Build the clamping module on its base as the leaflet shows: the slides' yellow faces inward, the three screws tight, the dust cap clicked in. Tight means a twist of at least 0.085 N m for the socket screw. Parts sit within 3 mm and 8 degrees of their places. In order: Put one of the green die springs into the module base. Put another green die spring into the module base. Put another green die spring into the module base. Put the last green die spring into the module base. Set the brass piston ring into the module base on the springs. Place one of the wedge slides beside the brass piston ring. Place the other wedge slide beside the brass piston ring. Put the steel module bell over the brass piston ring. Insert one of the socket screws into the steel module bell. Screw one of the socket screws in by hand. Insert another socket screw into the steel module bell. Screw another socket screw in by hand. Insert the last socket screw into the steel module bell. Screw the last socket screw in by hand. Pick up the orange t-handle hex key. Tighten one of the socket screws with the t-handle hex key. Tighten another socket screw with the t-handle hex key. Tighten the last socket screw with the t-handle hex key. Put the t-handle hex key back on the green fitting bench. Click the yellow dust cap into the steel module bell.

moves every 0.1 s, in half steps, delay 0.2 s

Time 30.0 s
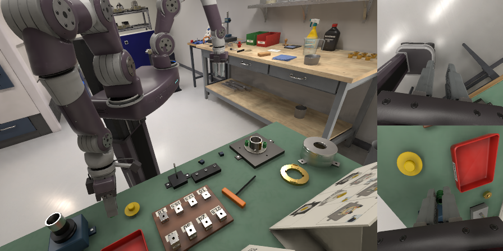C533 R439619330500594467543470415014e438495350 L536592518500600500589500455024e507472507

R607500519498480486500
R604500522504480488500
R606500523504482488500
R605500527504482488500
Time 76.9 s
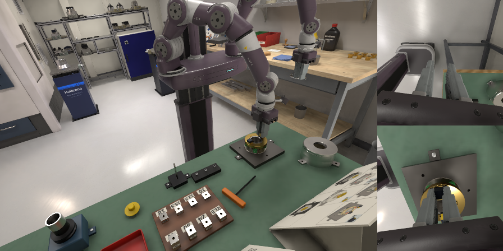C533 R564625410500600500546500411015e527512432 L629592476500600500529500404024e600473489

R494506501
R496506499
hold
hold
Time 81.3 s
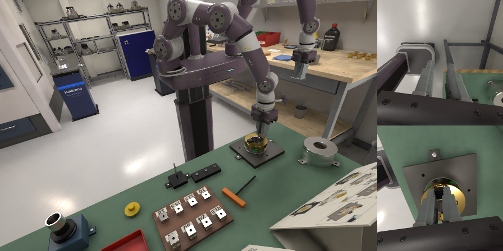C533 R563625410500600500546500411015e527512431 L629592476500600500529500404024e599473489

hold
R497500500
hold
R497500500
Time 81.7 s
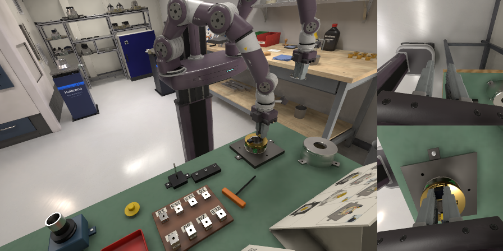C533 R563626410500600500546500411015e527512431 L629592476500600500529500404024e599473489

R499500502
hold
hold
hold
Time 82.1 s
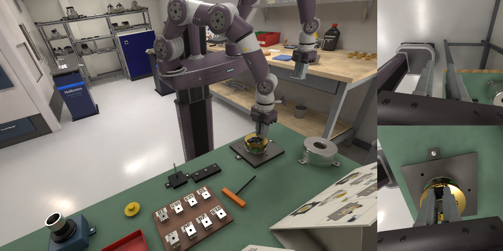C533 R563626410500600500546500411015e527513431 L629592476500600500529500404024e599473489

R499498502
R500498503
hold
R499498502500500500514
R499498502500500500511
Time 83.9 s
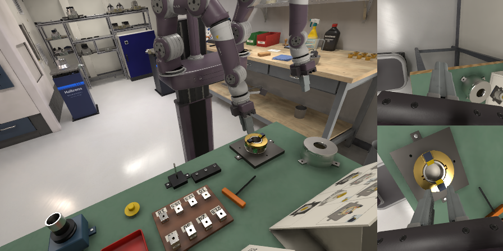C533 R544614405525595479517475405026e508496435 L626600447526594477526470408000e596480473

R395474473497534498500 L477528401491502506500
R392474476500534500500 L477526401493502507500
R390474476500534503500 L477526403493502507500
R390472476499534504500 L476528405495500507500
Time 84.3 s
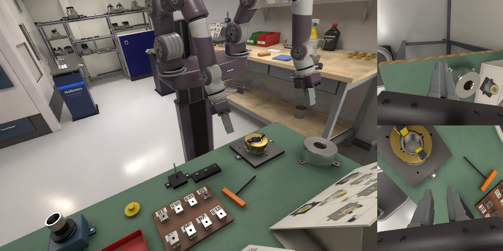C533 R522608399524593470492471405026e494489436 L621607425523593472526466409000e594488460

R390472476499534504500 L478528406500500510500
R388474475499536504500 L476528412511502515500
R390474476498536506500 L475526417523502519500
R390474479504534508500 L476524420529500518500
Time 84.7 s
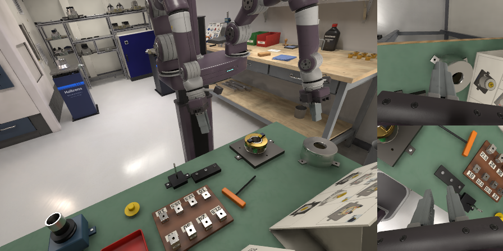C533 R499602394514593465468471410026e483483437 L617614405515596475528471408000e592498449

R392474480511532508500 L478524426529500518500
R397478486523530506500 L483520441524500514500
R399480490531530505500e479492488 L487514459516500509500e499562467
R400480493533528501500 L492506480507500505500
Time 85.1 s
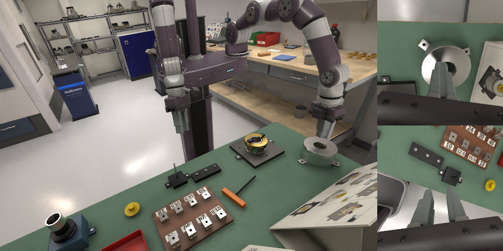C533 R478597390502596472448477418026e475479438 L612619389502600497531496405000e590515438

R409478497534526500500
R431482498530522499500
R451486497522518501500
R474492499 L502498501500500500500
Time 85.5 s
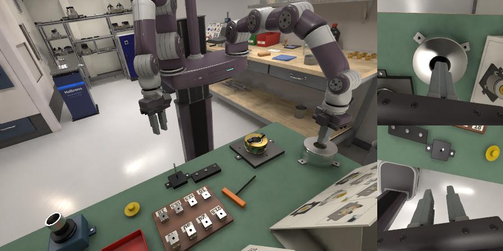C533 R460593389501600495433497426026e467479432 L611620386500600500531500405000e590519435

R492496501503502502500
hold
R500496503500500500500
hold
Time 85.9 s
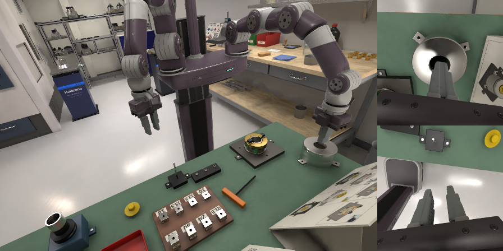C533 R457592388500600500430500429026e466479430 L611620386500600501531500405000e590519435

hold
hold
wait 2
R503500502 L499496504
hold
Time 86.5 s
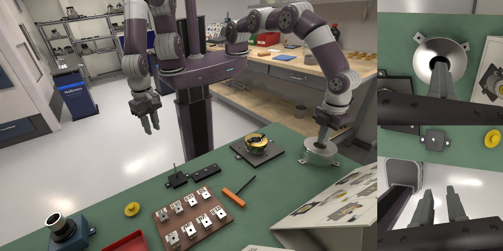C533 R457592388500600500430500429026e466479430 L611620386500600501531500405000e590519435

hold
hold
L498510499
L496522499499502502500
R500498503 L497528500
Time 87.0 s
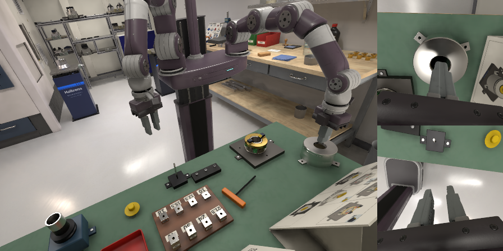C533 R457592388500600500430500429026e466479430 L611620386500600500531500405000e590520435

L499526502
L500522503498500499500
L500516503
L499510502
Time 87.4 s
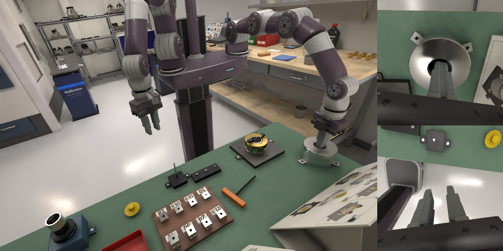C533 R457592388500600500430500429026e466479430 L611627385500600500530500405000e590525434

L499502502500500500530
L500496503
L500492503
hold
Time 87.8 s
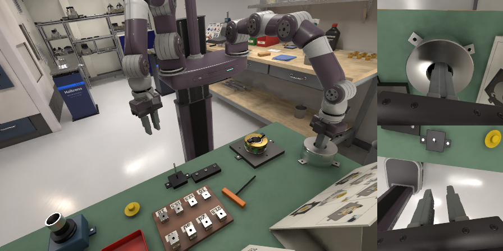C533 R457592388500600500430500429026e466479430 L610628385500600500530500405012e590526434

hold
hold
hold
hold
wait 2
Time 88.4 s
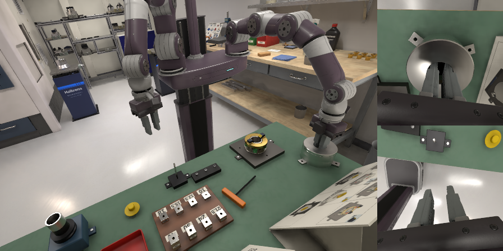C533 R457592388500600500430500429026e466479430 L611628385500600500530500405012e590526434

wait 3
L496470502500502500500
L488444506500504500500
L470420511498508499500
L447410519498512499500
L433414526500514500500
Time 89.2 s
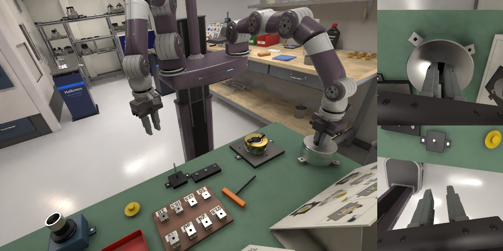C533 R457592388500600500430500429026e466479430 L609623386500600500527501404012e588516435

L423426529500516500500
L414448532500516500500
L407466535502514501500
L405480538502514501500
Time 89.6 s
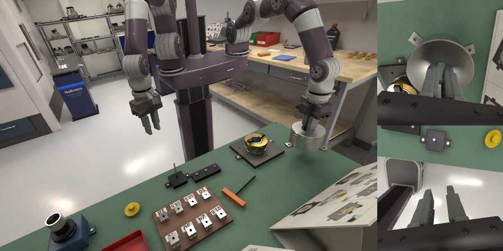C533 R457592388500600500430500429026e466479430 L591608393501600499515499401012e578499439

L405484538502516501500
L404486540502516501500
L408488538502514501500
L425492530502512501500
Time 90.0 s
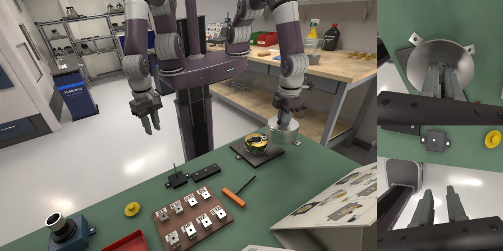C533 R457592388500600500430500429026e466479430 L569607400500600500503500400012e565492441

L448494522500508500500
L475492512500504500500
hold
L500488503
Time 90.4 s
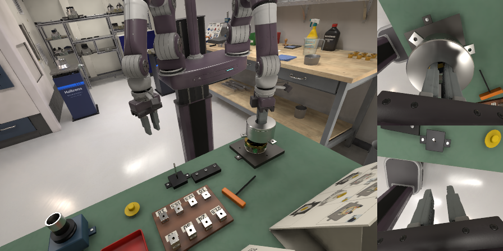C533 R457592388500600500430500429026e466479430 L557608405500600500497500400012e558491441

hold
hold
hold
hold
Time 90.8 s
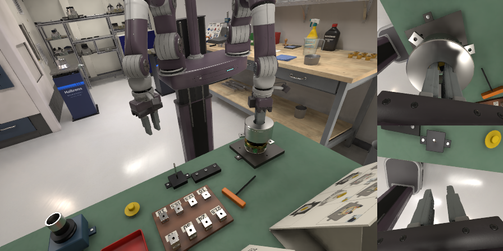C533 R457592388500600500430500429026e466479430 L557608405500600501497501400012e558491441

hold
L498504506
L496520509
L496526509499502502500
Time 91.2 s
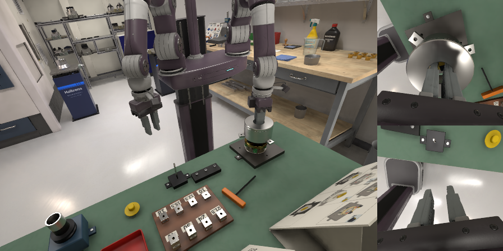C533 R457592388500600500430500429026e466479430 L557608405500600501497501400012e558492441

L497524505
L500522503
L501522506
L501516506
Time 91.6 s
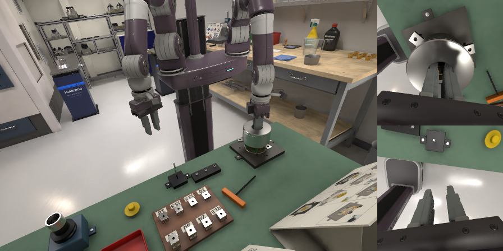C533 R457592388500600500430500429026e466479430 L556618406499600500496500400012e558498438

L500508503
L500502503
L500502503
L500500503
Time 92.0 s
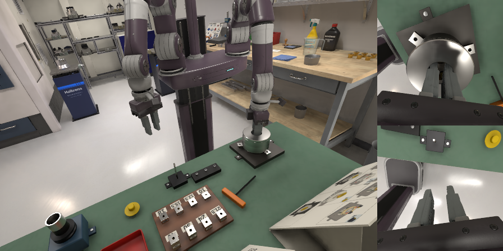C533 R457592388500600500430500429026e466479430 L556623406499600500496500400012e558503436

L500500503
hold
hold
hold
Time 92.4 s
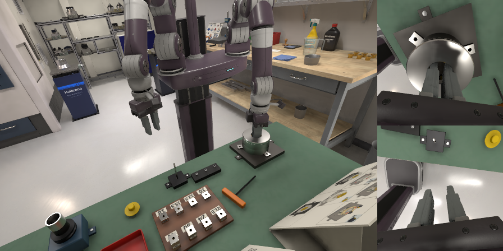C533 R457592388500600500430500429026e466479430 L556625406500600500496500400012e557504435

hold
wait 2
L499494504500500500494
L499494504500500500494
L500494503500500500495
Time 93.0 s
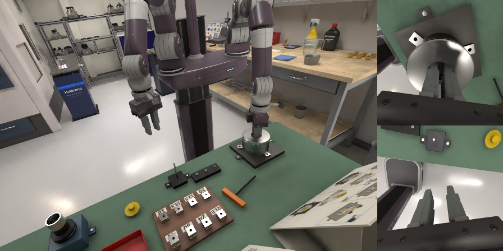C533 R457592388500600500430500429026e466479430 L556625406500600500496500400010e557504435

L502498504500500500495
L502500504
hold
hold
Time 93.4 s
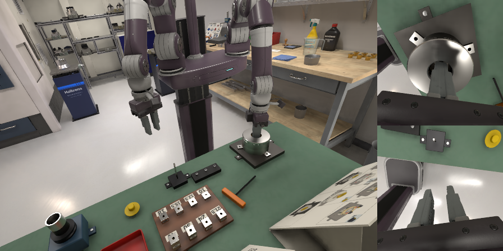C533 R457592388500600500430500429026e466479430 L556624406500600500496500400000e557504435

hold
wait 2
R512508496493492503500 L502474504
R527520490485482504500 L508452506497498500500
R539528483479474505500 L525454520486490500500
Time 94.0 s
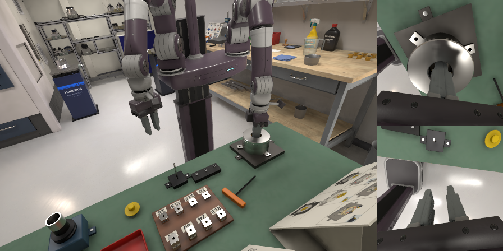C533 R458593387500600498432498427026e467480430 L556622406500600500496500400000e558502436

R548534477475466504500 L542464537476480500540
R552538475472464505500e521518481 L554470545471476499500
R552538475471464507500e518520474 L559474549470474498500
R553538476472464505500e522528472 L559476551468474497500
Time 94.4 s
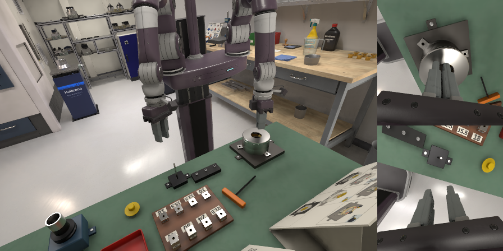C533 R467601382498598481451482415026e471484427 L565613412501599484509484402037e563491444

R555540477478466504500e523534470 L561476552471474497500
R557540481497466505500e528534456 L566474559482470495500
R556542486515464506500e530532450 L569474565492468497500
R554542489524464507500e533534445 L572476568498468499500
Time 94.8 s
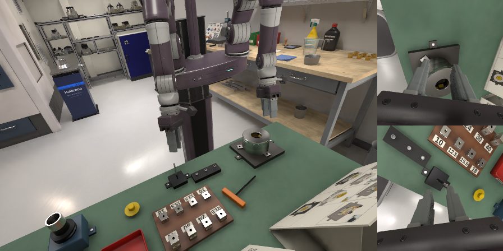C533 R478610377502595469475471408026e476491420 L578608424508593465529464411040e572486453

R553542491527464507500e535536444 L574478569501466498500e544478548
R549538493525466506500 L574478572502466497500
R541534494524468504500 L573476573502466497500
R533530494519474504500 L573476573502466497500
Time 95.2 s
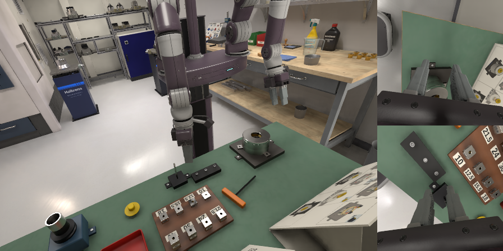C533 R489620374502599489503489401026e483499408 L594603439517593467549462422040e582481463

R528528495512482504500 L573478573504466498500
R517516497504490501500 L570478571510466502500
L563480566516468509500
L557482565519470515500
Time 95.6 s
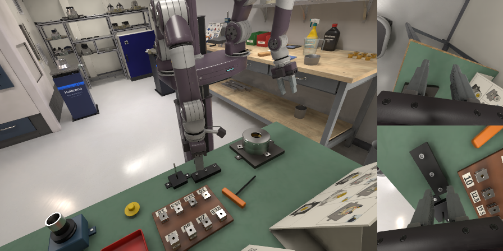C533 R496626373500600500518500402026e488506403 L612597457524594477570467437040e590475476

R498498503500500500500 L554482562521472522500
L551482560518474527500
L547484558516476526500
L540488555514478522500
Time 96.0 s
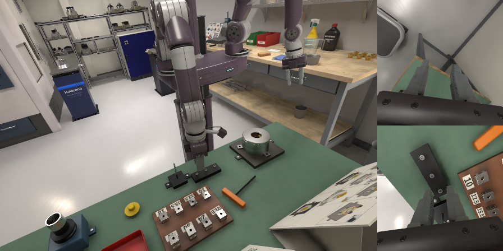C533 R495626373500600500518500402026e488506403 L622593468513599492584485448040e595471485

R499498502 L530488538512484518500
L515492520
L503498507503498502500
Re499500502 L500498500e509498494
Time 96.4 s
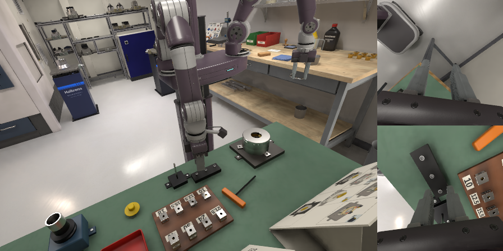C533 R496626373500600500518500402026e488506403 L629592476500600500591500458040e601472489

hold
hold
hold
hold
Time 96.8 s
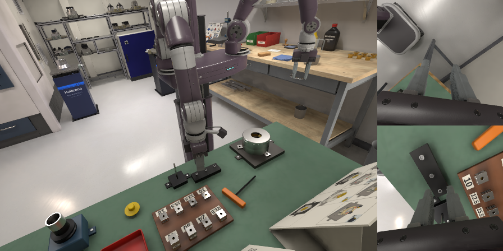C533 R495626373500600500518500402026e488506403 L629592476500600501591500459040e602472488

R497498500 L496498502
R496498499
L497498500
hold
hold
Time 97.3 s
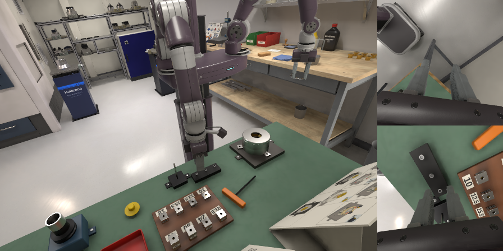C533 R495626373500600500518500402026e488506403 L629592476500600501591500458040e601472488

R495516504 Le492506504
R489536505
R489540505
R494536501
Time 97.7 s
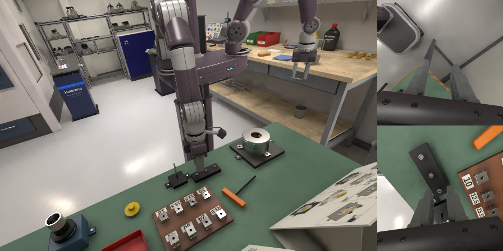C533 R494630374500600500518501402026e487510403 L629592476500600501591500458040e600472489

R499530502
R499520502
R499508502
hold
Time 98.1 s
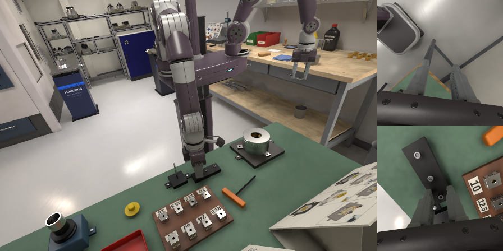C533 R493637374500600501518501402026e487516400 L629592476500600501591500458040e600472489

hold
R499500502500502500474
hold
hold
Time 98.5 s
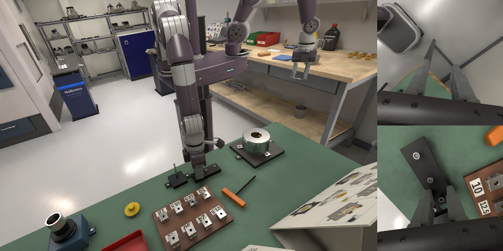C533 R493638374500600500517500401008e487516400 L629592476500600501591500458040e600472489

hold
R499498502
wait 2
R499484502
R499468502498498499500
R500466500498494499500
